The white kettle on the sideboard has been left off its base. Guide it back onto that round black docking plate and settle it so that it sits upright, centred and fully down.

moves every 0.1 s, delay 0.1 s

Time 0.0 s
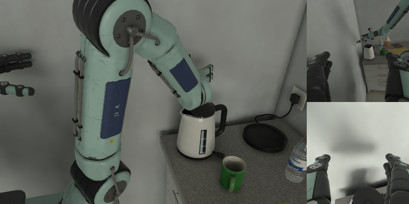C532 R532602466506524597600494495152t500408677i515590678m485590678e485525350 L404583421590515540538514409152t500592677i515409678m485409678e322531317

hold
R500500499498501501500
R501500497496502502500
R502501494493504503500
R504502491490506504500
R504502490488507504500
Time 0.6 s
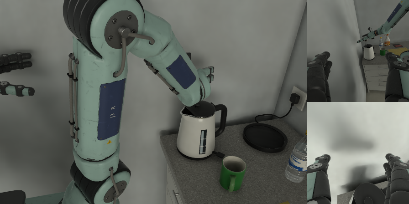C532 R533603464509531595600497491152t500408677i515590678m485590678e482525348 L404583421590515540538514409152t500592677i515409678m485409678e322531317

R504502490487507505500
R505502491487507505500e480499496
R505502492488507504500e480498502
R504503492488507504500
R504502492488507505500
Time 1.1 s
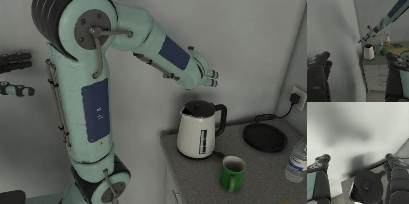C532 R535605459517551584598501479152t500408677i515590678m485590678e472525344 L404583421590515540538514409152t500592677i515409678m485409678e322531317

R505503491488508505500
R505504491487508505500e478499522
R505505491486508506500e481499525
R506506490485509507500e483500529
R506507490484509506500e485501533
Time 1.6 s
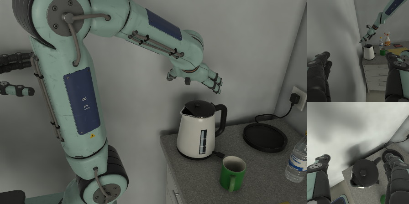C532 R538607454522571567594504465152t500408677i515590678m485590678e461524353 L404583421590515540538514409152t500592677i515409678m485409678e322531317

R506507491484509506500
R505507491484509506500
R505508491485509506500
R505508493486508506500
R504508495488506505500
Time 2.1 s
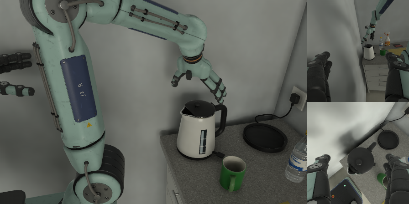C532 R541612448522588541586502449152t500408677i515590678m485590678e455525370 L404583421590515540539514409152t500592677i515409678m485409678e322531317

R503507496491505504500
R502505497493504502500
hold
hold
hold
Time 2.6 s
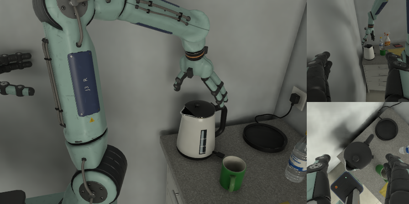C532 R542614447520594528582499443152t500408677i515590678m485590678e457526379 L404583421590515540538514409152t500592677i515409678m485409678e322531317

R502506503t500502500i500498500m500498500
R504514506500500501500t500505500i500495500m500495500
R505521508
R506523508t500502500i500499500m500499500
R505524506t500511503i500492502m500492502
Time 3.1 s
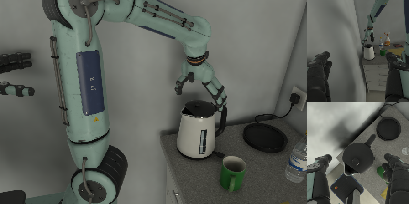C532 R543621449519594528582500443150t500413677i515585678m485585678e461526381 L405583421590515540538514409152t500592677i515409678m485409678e322531317

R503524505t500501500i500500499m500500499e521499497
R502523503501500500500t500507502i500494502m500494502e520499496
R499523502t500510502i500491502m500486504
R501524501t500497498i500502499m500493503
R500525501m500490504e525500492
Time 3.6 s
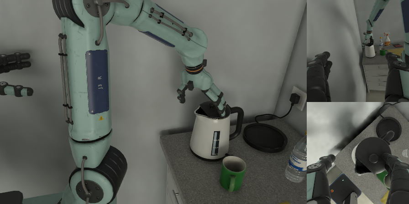C532 R545629451525593526582494444142t500424680i515583679m485594674e467526383 L404583421590514540538514409152t500592677i515409678m485409678e322531317

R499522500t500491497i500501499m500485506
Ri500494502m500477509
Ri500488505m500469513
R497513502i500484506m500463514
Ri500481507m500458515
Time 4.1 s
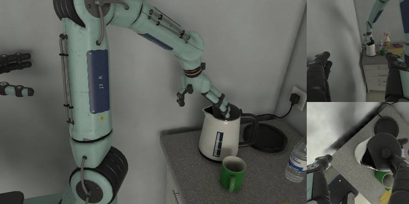C532 R546631450528593523582489444152t500414676i515596673m485606668e466526384 L404583421590515540538514409152t500592677i515409678m485409678e322531317

R498510502505500508500t500496501i500484508m500458517
R498504501502500503500t500496500i500483508m500455517
R500497502502503502500i500484507m500454516
R503491502504508505500i500488505m500457513
R511487499507512508500i500501500m500465508e517496490
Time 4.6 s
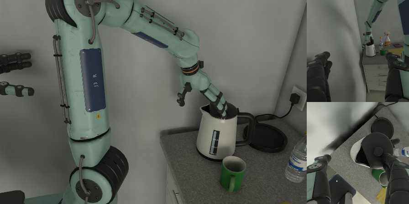C532 R547629450533592519580483442149t500410676i515580681m485583680e461527387 L404583421590515540539514409152t500592677i515409678m485409678e322532317

R519487497507515508500i500508497m500476504e524495488
R524489496506517506500i500509496m500488501e528496491
R528492496505518505500m500501499e529498493
R529496495504518504500m500522495e531499494
R530500494504518503500m500528493e532501494
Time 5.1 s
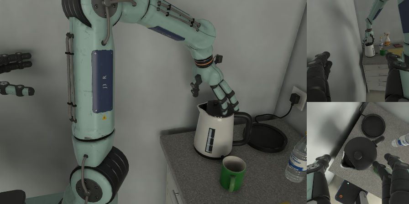C532 R558623448531594517560495420140t500410676i515587678m485560685e470526385 L404583421590515540538514409152t500592677i515409678m485409678e322531317

R527504495503515502500i500501500m500523494e531501494 L500500500
R523509496502511501500m500513496e530502493
R516514497501506500500e526502493
R506519499e521503493
R498520501e516502493
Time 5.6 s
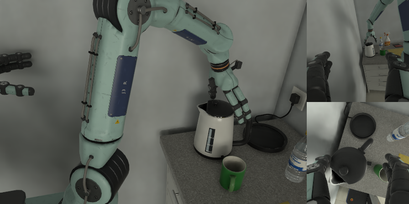C532 R570628446531594515543500410152t500410676i515588678m485587678e486527381 L404583421590515540538514409152t500592677i515409678m485409678e322531317

R495518500t500502501e513502493
R497513499t500503502e509501495
R499506499t500504502
hold
Rt500505502
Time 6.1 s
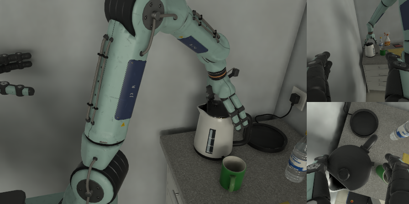C532 R568634446531594515543500410152t500408676i515588678m485588678e492528378 L404583421590515540538514409152t500592677i515409678m485409678e322531317

R500501499
R500501500500501500500
R497501502500503500500
R494501504499505500500e502501500
R492500506499505500500t500503501e504501499
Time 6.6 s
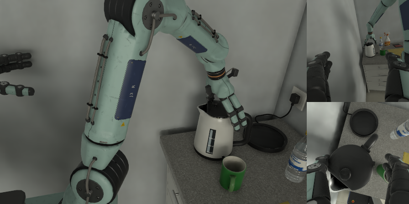C532 R567634447532594514540500408152t500411677i515588678m485588678e492528379 L404583421590515540538514409152t500592677i515409678m485409678e322531317

R492500507500505500500e505501499
R493499506t500499499e504501499
R494500505t500497499e504501498
hold
hold
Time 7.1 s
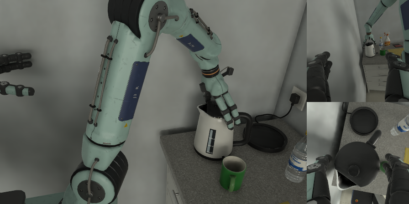C532 R564634450532594512535500406152t500411677i515588678m485588678e494528378 L404583421590515540538514409152t500592677i515409678m485409678e322531317

hold
R500504500t500504500i500497500m500497500
R500508501t500505500i500495500m500496500
R500511501t500505500m500496500
R499512501t500503500i500496500m500496500e515504496
R500511500t500503500i500496500m500496500
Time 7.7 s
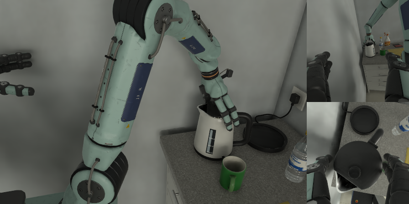C532 R564637450532594512535500406145t500415677i515583678m485583679e497529378 L404583421590515540538514409152t500592677i515409678m485409678e322531317

R500508500t500503500i500496500m500496500
Ri500496500m500497500
Rt500503499i500496499m500497499 L500500500
Ri500496499m500497499
Rt500503500i500496500m500496500
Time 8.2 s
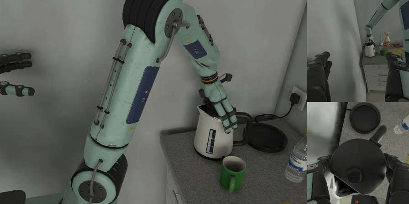C532 R564641450532594512535500406134t500420677i515577678m485577679e501530376 L404583421590515540538514409152t500592677i515409678m485409678e322531317

Rt500503500i500495500m500495500
Rt500504500i500495500m500495500
Rt500504500i500495500m500495500
Rt500504500i500495500m500501500
Rt500503500i500495500m500501500
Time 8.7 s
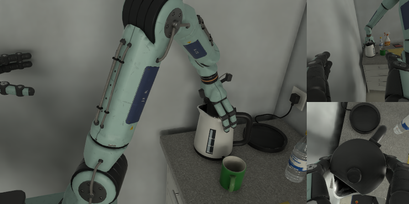C532 R564641450532594512535500406122t500426677i515570678m485571678e501530376 L404583421590515540538514409152t500592677i515409678m485409678e322531317

Rt500503500i500495500
Rt500504500i500499500
Rt500504500
Rt500505501i500494501m500495501
Rt500517502i500484501m500485502
Rt500529500i500474500m500476501
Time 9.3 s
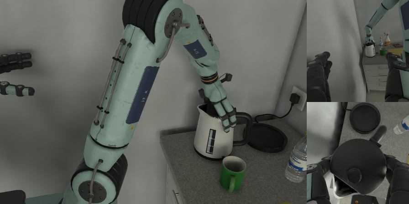C532 R564641450532594512535500406116t500430677i515566678m485572678e501530376 L404583421590515540538514409152t500592677i515409678m485409678e322531317

Rt500532499i500473499m500475501
Rt500533499i500472499m500474501
R500500500499500500500
hold
hold
R500495500
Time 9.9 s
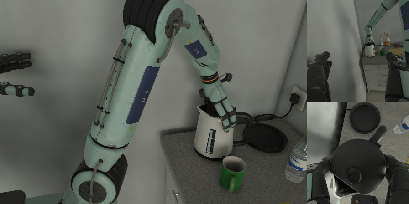C532 R564641450532594512535500406113t500432677i515565678m485570678e501530376 L404583421590515540538514409152t500592677i515409678m485409678e322531317

R500489500
R500483500
R499480500
R498483500
hold
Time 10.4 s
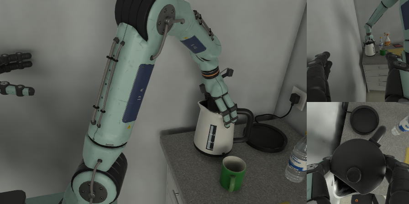C532 R564635450532594512535500406113t500431677i515564678m485570678e497529377 L404583421590515540538514409152t500592677i515409678m485409678e322531317

hold
R500497500500500499500
R499497500
hold
R503495500
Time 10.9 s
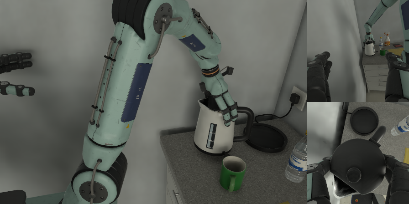C532 R564634450532594512535500406113t500431677i515564678m485570679e496529377 L405583421590515540538514409152t500592677i515409678m485409678e322531317

R509490501500499499500
R519485504500498499500
R528483507500497499500
R537484509500496499500
R544486510500496498500
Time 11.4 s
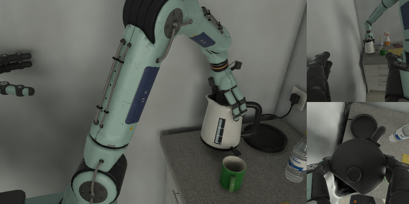C532 R573629452532594513538500408113t500431677i515564678m485570678e501530376 L404583421590515540538514409152t500592677i515409678m485409678e322531317

R548489511500496498500
R548492512501495498500
R549496511501495498500
R549497511501496498500e542531503
R546499511501496498500e539532506
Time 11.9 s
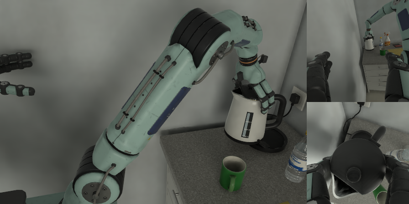C532 R599626458532593516546500411113t500431677i515564678m485570679e524542375 L405583421590515540538514409152t500592677i515409678m485409678e322531317

R543500510501496498500e531529509
R537500509
R530500508
R523500507
R518500504
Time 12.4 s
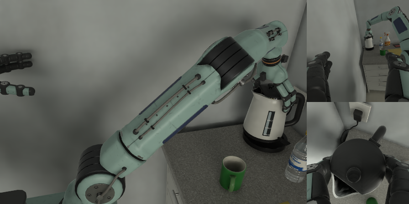C532 R619629463532593518550500413113t500431677i515564678m485570679e541558380 L405583421590515540538514409152t500592677i515409678m485409678e322531317

R511499502
hold
hold
R498495500
hold
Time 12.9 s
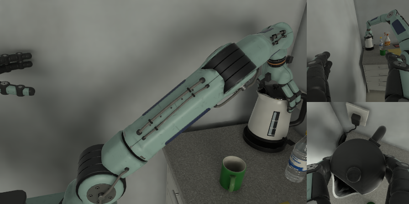C532 R623629464532593518549500413113t500431677i515564678m485569679e544563383 L405583421590515540538514409152t500592677i515409678m485409678e322531317

R499497500
R499500500
R499503500
R499506500
R499508500
R499508500
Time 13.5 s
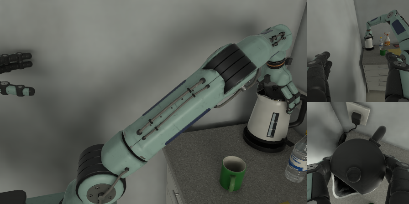C532 R623632465532593518549500413113t500431677i515564678m485570679e544563383 L405583421590515540538514409152t500592677i515409678m485409678e322531317

R499507500
R499505499
R499503499
hold
hold
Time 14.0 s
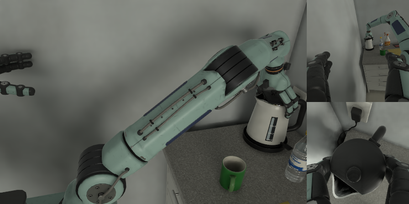C532 R623636465532593519549500413113t500431677i515564678m485570678e545564383 L405583421590515540538514409152t500592677i515409678m485409678e322531317

hold
R500501500t500525500i500480500m500481501
R500500500t500508501i500493501m500494501
Rt500499500i500501500m500501500
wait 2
Rt500499500i500501500m500501500
R499499500t500498500i500503500m500503500
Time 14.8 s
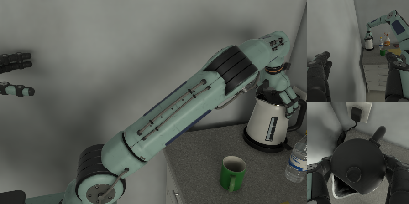C532 R623636465533593518549500413117t500429677i515566678m485571678e545564383 L404583421590515540538514409152t500592677i515409678m485409678e322531317

R499498499t500493500i500509500m500507500
R497493498t500491500i500512500m500510500
R493488496t500490500i500512500m500511500
R488481493501500499500t500490500i500511500m500511500e490484488
R484475490501500498500t500492500i500510500m500508500
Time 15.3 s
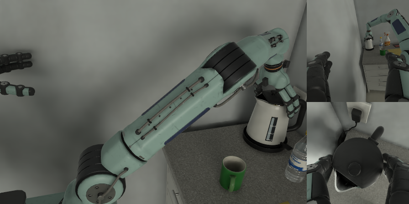C532 R621633464533593518549500413142t500418677i515580678m485584678e543562382 L405583421590515540538514409152t500592677i515409678m485409678e322531317

R480469487501500498500t500492500i500508500
R477467486501500498500
R475467484501500498500
R474469482501499499500
R475475483501499499500
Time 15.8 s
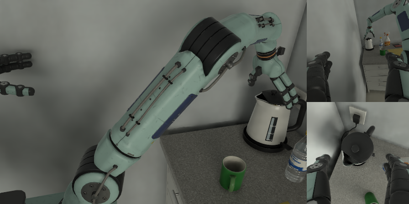C532 R610617456537590521549499413152t500408677i515590678m485591678e530547374 L405583421590515540538514409152t500592677i515409678m485409678e322531317

R477480484
R481485487500501499500
R487489490
R493494494500500500500
hold
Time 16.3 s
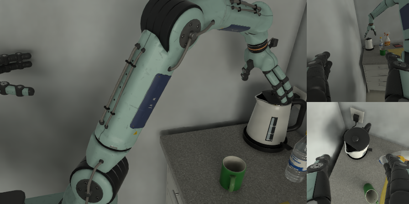C532 R600608450540589522549499413152t500408677i515590678m485591678e510534374 L404583421590515540538514409152t500592677i515409678m485409678e322531317

hold
hold
hold
hold
hold
